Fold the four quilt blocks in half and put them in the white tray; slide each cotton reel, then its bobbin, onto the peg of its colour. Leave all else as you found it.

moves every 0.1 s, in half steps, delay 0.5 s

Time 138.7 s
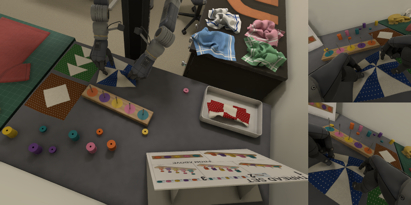C560 R464682396525596492467500406030t515516624i515578626m506544574r490540566l478539560e457619502 L490679387456589516533500594000t515461626i517448626m507455562r490457556l478458551e539629478

hold
hold
Rt500504500i500493499
Rt500503500
Rt500503500i500494500
Rt500503500i500496500
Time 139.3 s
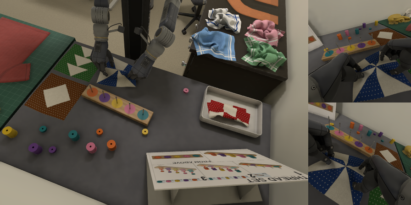C560 R464683396525596492467500406028t515517624i515577626m506544574r490540566l478539560e457619502 L490679387456588516533500594000t515461626i517448626m507455562r490457556l478458551e539629478

Rt500504500i500495500
Ri500494500
Rt499504500
Rt499504500i500493499
Rt500504500i501491499
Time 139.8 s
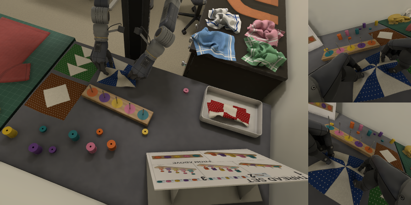C560 R464683396525596492467501406018t515524624i515570625m506544574r490540566l478539560e457619502 L490679387456589516533500594000t515461626i517448626m507455562r490457556l478458551e539629478

Rt500504500
Rt500504500i501494500
Rt500504500i500495500
R500502500t500505500i500495500
Rt500505500i500494500
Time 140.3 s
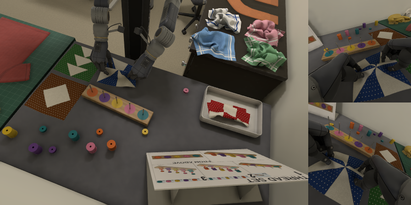C560 R464683396525596491467500406011t515529624i515567626m506544574r490540566l478539560e457619502 L490679387456589516533500594000t515461626i517448626m507455562r490457556l478458551e539629478

Rt500505500i501493500
Rt500505500i501493499
Rt500505500i501492498
Rt500505500i501492498
Rt500505500i501497499
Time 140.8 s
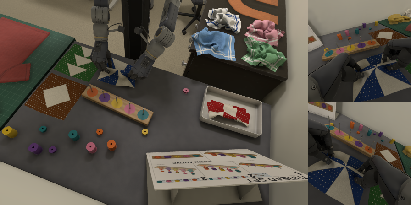C560 R464683396525596492467501406002t515534625i516559626m506544574r490540566l478539560e457620502 L490679387456589516533500594000t515461626i517448626m507455562r490457556l478458551e539629478

Rt501514495i503484494m500500498r500500499l501501499
Rt503526488i506472487m500500497r500500497l501500497
Rt504535481i507464480m500500497l501500497
Rt504535482m500500497r500500497l501500497
Rm500500497r500500497l501501497
